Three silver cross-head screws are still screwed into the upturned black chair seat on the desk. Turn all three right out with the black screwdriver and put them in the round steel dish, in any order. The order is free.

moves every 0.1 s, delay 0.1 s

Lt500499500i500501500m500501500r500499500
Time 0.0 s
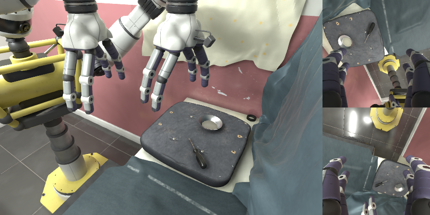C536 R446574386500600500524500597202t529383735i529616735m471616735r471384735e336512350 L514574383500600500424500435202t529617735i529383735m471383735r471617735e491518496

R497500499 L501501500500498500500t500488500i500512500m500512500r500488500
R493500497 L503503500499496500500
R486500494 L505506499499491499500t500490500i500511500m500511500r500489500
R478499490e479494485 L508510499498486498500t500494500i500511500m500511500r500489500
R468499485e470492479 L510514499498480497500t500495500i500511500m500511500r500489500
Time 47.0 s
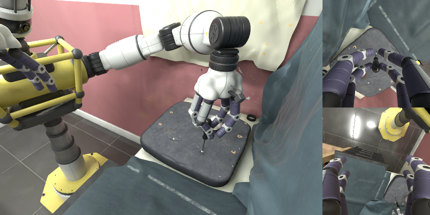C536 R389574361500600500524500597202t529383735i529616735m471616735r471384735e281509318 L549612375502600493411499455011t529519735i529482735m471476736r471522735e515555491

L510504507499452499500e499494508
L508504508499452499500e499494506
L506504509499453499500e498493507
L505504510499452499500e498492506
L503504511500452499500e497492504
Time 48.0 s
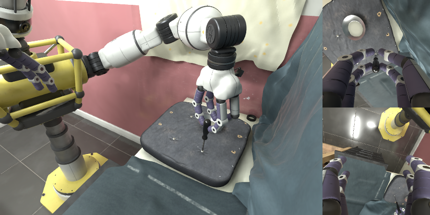C536 R389574361500600500524500597202t529383735i529616735m471616735r471384735e281509318 L552612385507600503556498417011t529519735i529482735m471476735r471522735e512548494

L492504507501451500500
L491504505501452500500e495491496
L491504504501452500500e494490496
L490504502502452500500
L490504499501452500500
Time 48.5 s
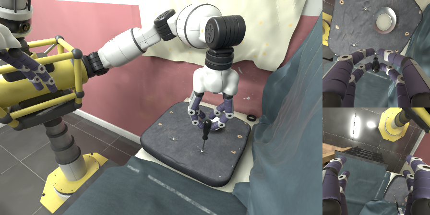C536 R389574361500600500524500597202t529383735i529616735m471616735r471384735e281509318 L546612388501600507600499502011t529519735i529482735m471476735r471522735e509543493

L490504497501452500500
L491504496501450500500e494492494
L492504494501450501500e493491494
L493504493501450501500
L495504492501449501500
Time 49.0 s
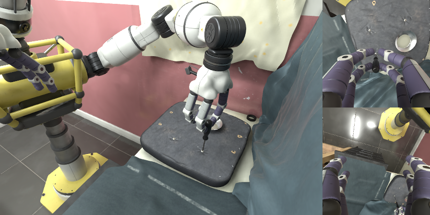C536 R389574361500600500524500597202t529383735i529616735m471616735r471384735e281509318 L541612386496600506567499575011t529519735i529482735m471476735r471522735e507539492

L497504491501454501500
L498504492501463501500
L499504495500475501500
L500504498500487501500
L501504500500496501500
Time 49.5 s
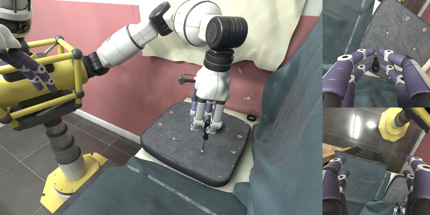C536 R389574361500600500524500597202t529383735i529616735m471616735r471384735e281509318 L540612382493600502506498600011t529519735i529482735m471476735r471522735e504536490

hold
hold
hold
L500501503500511501500
L501499506501525501500
L503498509501537500500e503504500
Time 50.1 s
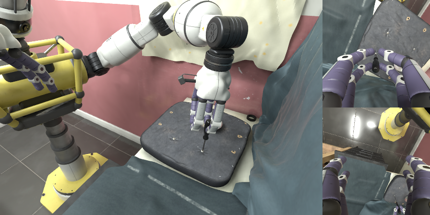C536 R389574361500600500524500597202t529383735i529616735m471616735r471384735e281509318 L540611382493600503518499598011t529519735i529482735m471476736r471522735e505537490

L504499509500544500500e504504502
L506499509500549500500e505507502
L508501509501549500500e505508501
L509501507501547500500e504507501
L509499504500546500500
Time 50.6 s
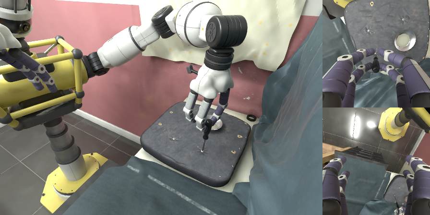C536 R390574361500600500524500597202t529383735i529616735m471616735r471384735e281509318 L543611387497600508587499550011t529519735i529482735m471476736r471522735e508541492

L510500503501546499500
L511501500501547499500
L511500498500547499500
L511500497500546499500e503505503
L510500496500547499500e503504502
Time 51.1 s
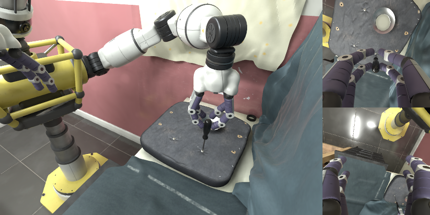C536 R389574361500600500524500597202t529383735i529616735m471616735r471384735e281509318 L549611388504600507593499464011t529519735i529482735m471476736r471522735e510545493

L508500493500546499500e504506501
L506500492500546499500e504506502
L506501491500547499500e504507502
L504500491500546499500e504507502
L502500490499547500500e504508501
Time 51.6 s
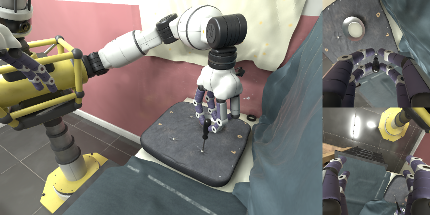C536 R389574361500600500524500597202t529383735i529616735m471616735r471384735e281508318 L553611384508600502539499408011t529519735i529482735m471476736r471522735e512548493

L501500490499546500500e504508501
L499500490500547500500e504510500
L497500490500547499500e504508499
L494500491499545499500e504508500
L493500491499545500500e503507499
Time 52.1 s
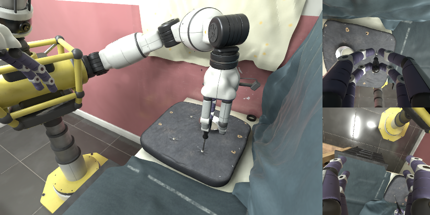C536 R389574361500600500524500597202t529383735i529616735m471616735r471384735e281508318 L553611378506600495451499413011t529519735i529482735m471476736r471522735e514553492

L492501493500546500500e502507497
L491500494500547500500e502507497
L490501497500547500500e503509497
L490500498500547500500e502507497
L489500500500548500500e502507496
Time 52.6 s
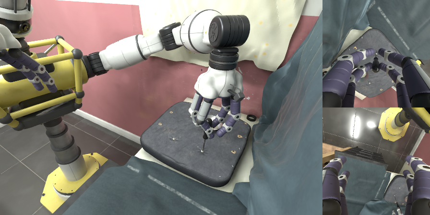C536 R390574361500600500524500597202t529383735i529616735m471616735r471384735e281508318 L548611374500600492401499483011t529519735i529482735m471476736r471522735e515557491

L489500502500548500500e502506495
L490500504500549500500e501505497
L492501505501542500500
L494502505501535500500
L497503502501514501500
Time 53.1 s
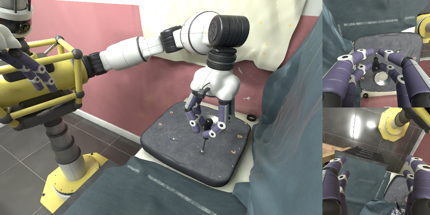C536 R389574361500600500524500597202t529383735i529616735m471616735r471384735e281509318 L542611376494600494426499567011t529519735i529482735m471476736r471522735e516560490

L502504498500489501500
L506504495500469500500
L509504495500456500500
L510504495500451501500e498493505
L511504497499449501500
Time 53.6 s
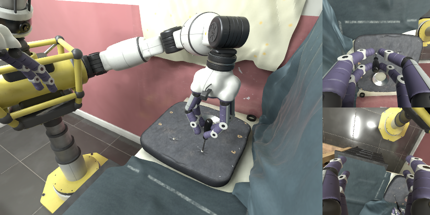C536 R389574361500600500524500597202t529383735i529616735m471616735r471384735e281509318 L543612375496600494412499547012t529519735i529482735m471476736r471522735e516560490

L512504499499450500500
L512503502499451500500
L511503503499452500500
L510504505499452499500e499492506
L509504507499452499500e498490507
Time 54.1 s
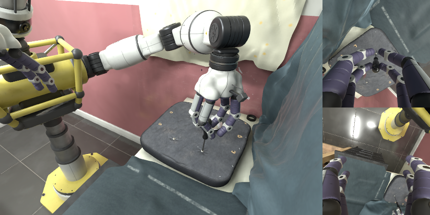C536 R389574361500600500524500597202t529383735i529616735m471616735r471384735e281509318 L550612375503600493414499450012t529519735i529482735m471476735r471522735e515555491

L508503508499452499500e498492507
L507504509499453500500e498493506
L505504510500453500500
L502504511500452499500
L501503511500453499500
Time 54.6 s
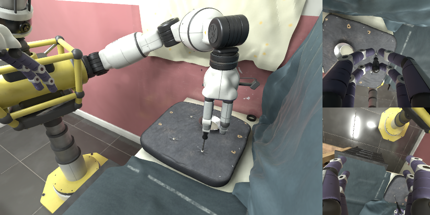C536 R389574361500600500524500597202t529383735i529616735m471616735r471384735e281509318 L553612380507600498486499401012t529519735i529482735m471476735r471522735e513551493

L500503511500452499500
L498504510500452499500e496490500
L495504509501452499500e495489499
L493503508501452500500e495491498
L493504507501453500500e496494498
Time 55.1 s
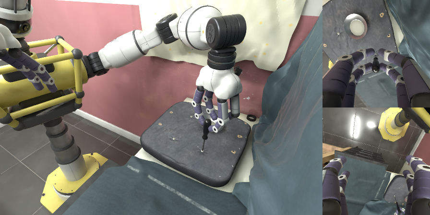C536 R389574361500600500524500597202t529383735i529616735m471616735r471384735e281509318 L552611386507600503562498422012t529519735i529482735m471476735r471522735e512547494

L492504506501452500500e496494497
L491503504501452500500e495492497
L490503502501453500500
L490504499501452500500
L490504498501451500500
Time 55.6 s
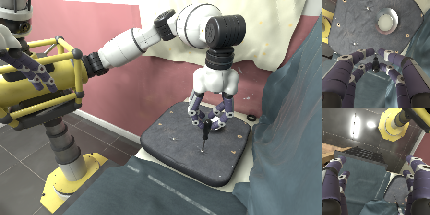C536 R389574361500600500524500597202t529383735i529616735m471616735r471384735e281509318 L546611388501600507600499508012t529519735i529482735m471476735r471522735e509542493

L491503496501452500500
L492503495501451501500e493491494
L492503493501450501500
L494503491501450501500
L496504491501452501500
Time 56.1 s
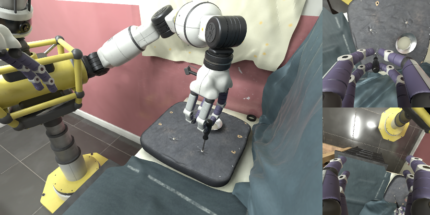C536 R389574361500600500524500597202t529383735i529616735m471616735r471384735e281509318 L541611385495600506562499578012t529519735i529482735m471476735r471522735e506539491

L498504492500460501500
L499504494500471501500
L500504497500484501500
hold
hold
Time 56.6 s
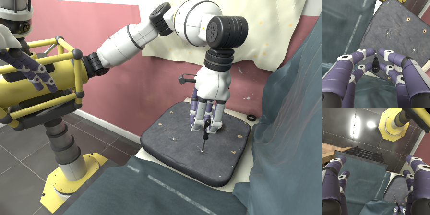C536 R389574361500600500524500597202t529383735i529616735m471616735r471384735e281509318 L540611381492600502504499600012t529519735i529482735m471476735r471522735e504536490

L500501503501512501500
L501498506501525500500
L503498508500536500500e503503501
L504498510500545501500e504505502
L506500509501549500500e505507501
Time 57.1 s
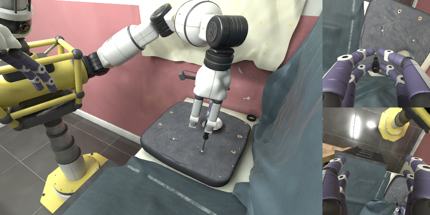C536 R390574361500600500524500597202t529383735i529616735m471616735r471384735e281509318 L540611384493600504537499593012t529519735i529482735m471476736r471522735e505537491

L508502508501550500500e505508501
L509500507501549500500
L510499505500548500500
L511500502500546499500
L511501500500545499500
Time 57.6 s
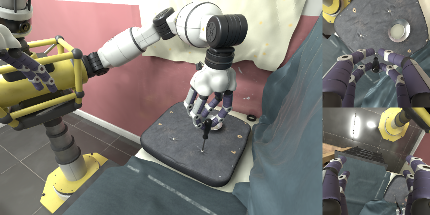C536 R390574361500600500524500597202t529383735i529616735m471616735r471384735e281508318 L545611388499600508599499517012t529519735i529482735m471476736r471522735e509543493

L510500499501547499500e503506501
L510500497500546499500e502504501
L509500495500546499500e503505502
L509500494500547499500e504506502
L507500492500547499500e504506502
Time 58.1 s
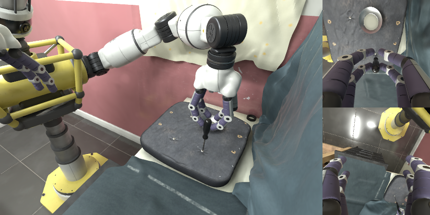C536 R389574361500600500524500597202t529383735i529616735m471616735r471384735e281509318 L551611387506600506580499441012t529519735i529482735m471476736r471522735e511546493

L505500491500546499500e504507502
L504500491499546499500e504507502
L503500490499547500500e504508502
L501500490500547500500e504509499
L499500489500546499500e503507500
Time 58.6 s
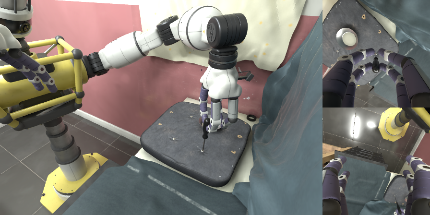C536 R390574361500600500524500597202t529383735i529616735m471616735r471384735e281509318 L554611381508600498495499400012t529519735i529482735m471476736r471522735e513551493

L496500489499547499500e504508500
L494500491499546500500e504508500
L494501492500546500500e503508499
L492500493500546500500e502507498
L490500495500546500500
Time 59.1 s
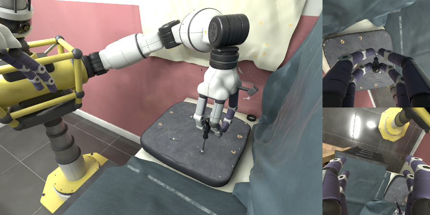C536 R390574361500600500524500597202t529383735i529616735m471616735r471384735e281508318 L551611376504600493424499435012t529519735i529482735m471476736r471522735e515554492

L490500497500547500500
L490500498500548500500
L489500500500548500500
L489501502500548500500e502506496
L490500504501549501500e499502495
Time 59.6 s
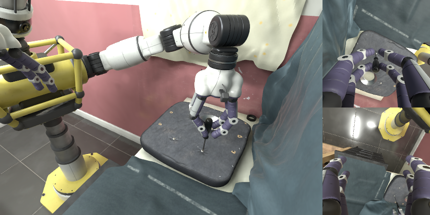C536 R390574361500600500524500597202t529383735i529616735m471616735r471384735e281509318 L545611375497600492404500529012t529519735i529482735m471476736r471522735e516560490

L491501505501543501500
L494502504501534500500
L498504503501515500500
L502503498500490500500
L506503495500469501500
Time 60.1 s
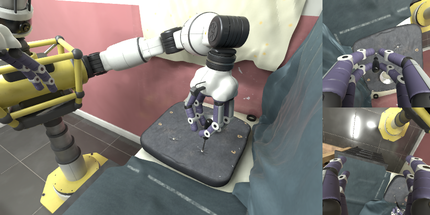C536 R389574361500600500524500597202t529383735i529616735m471616735r471384735e281509318 L541611377493600496436499577012t529519735i529482735m471476736r471522735e517561489

L509503495500457501500
L510503495500450500500e498492504
L511503497500449500500
L511503499499450500500
L512503502499451500500
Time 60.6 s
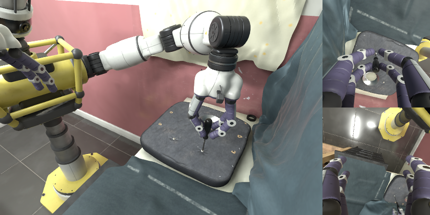C536 R389574361500600500524500597202t529383735i529616735m471616735r471384735e281509318 L546611374498600493401499511012t529519735i529482735m471476735r471522735e516558489

L511503503499452500500
L511503505499451499500e499493507
L510503507499452499500e498490509
L508503508499452499500e498491508
L506503509499453499500e498492506
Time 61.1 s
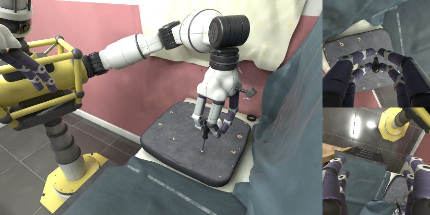C536 R389574361500600500524500597202t529383735i529616735m471616735r471384735e281509318 L551611377505600494430499428012t529519735i529482735m471476736r471522735e515554492

L505503510500452499500e497493505
L503503511500452500500e497493504
L501503511500452500500e497492503
L499503511500452499500e497492502
L497503510500452499500e497492501
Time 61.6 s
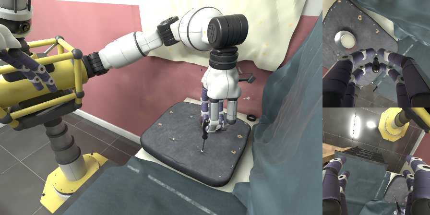C536 R389574361500600500524500597202t529383735i529616735m471616735r471384735e281509318 L553611382507600499512498401012t529519735i529482735m471476736r471522735e513550493

L495503509501451499500e495492501
L494503508501453500500e496493497
L493503507501452500500e496493498
L492503506501451500500e495492497
L491503504501451500500
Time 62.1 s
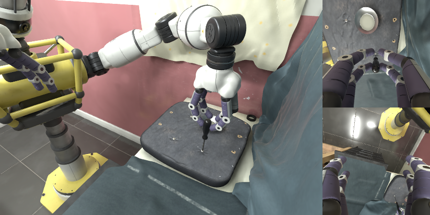C536 R389574361500600500524500597202t529383735i529616735m471616735r471384735e281509318 L550611387505600506585498447012t529519735i529482735m471476735r471522735e511546494

L490503502501452500500
L490503500501452500500
L490503498501452500500
L491503496501452500500e494491494
L492503494501451501500e493490494
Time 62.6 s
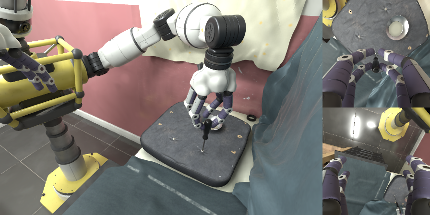C536 R389574361500600500524500597202t529383735i529616735m471616735r471384735e281509318 L544611388499600507594498534012t529519735i529482735m471476735r471522735e509542493

L493503493501449501500
L495503491501451500500
L495503491501452500500
L497503492500461501500
L500503495500471501500
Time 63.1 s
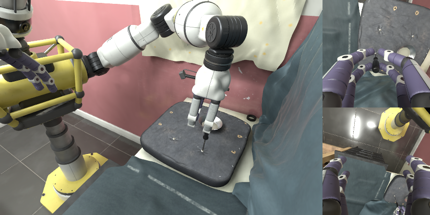C536 R389574361500600500524500597202t529383735i529616735m471616735r471384735e281509318 L540611383493600504524498597012t529519735i529482735m471476736r471522735e505537490

L500503497500485501500
hold
hold
L501504501
L501503501500503501500
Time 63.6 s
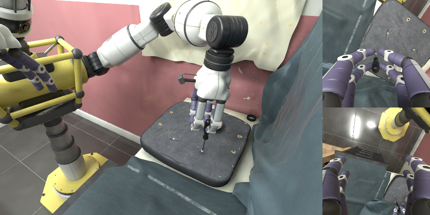C536 R389574361500600500524500597202t529383735i529616735m471616735r471384735e281509318 L539611381493600502506499600012t529519735i529482735m471476735r471522735e505536490

L501500504500513500500
L502499506501525500500e501503499
L503499508501538500500e502504499
L505499509501545500500e504506500
L507500510500549500500e506508502
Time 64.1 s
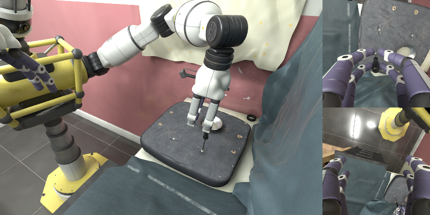C536 R389574361500600500524500597202t529383735i529616735m471616735r471384735e281509318 L541611384494600505549498587012t529519735i529482735m471476736r471522735e506538491

L508500509501549500500e505508502
L509500506501548500500e504507501
L510500503501548500500e503506500
L510500502500546499500
L510500500500545499500
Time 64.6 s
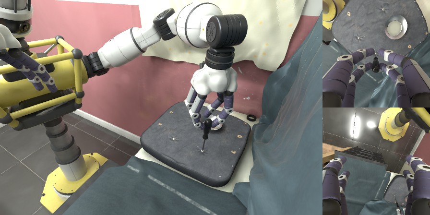C536 R390574361500600500524500597202t529383735i529616735m471616735r471384735e281509318 L546611388501600508600499504012t529519735i529482735m471476736r471522735e509543493

L511500499500547499500
L510501496500547499500
L510500495500547499500e503505501
L508500493500546499500e502504500
L507500491500547499500e503505501
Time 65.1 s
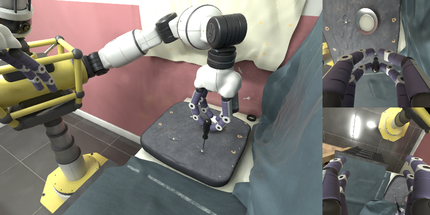C536 R390574361500600500524500597202t529383735i529616735m471616735r471384735e281509318 L551611386506600505572499430012t529519735i529482735m471476736r471522735e511547493

L506501491500546499500e504507501
L504499491500546499500e504508502
L501500490499546499500e504508502
L500500490499546500500e504508502
L498500490500546500500e503507500
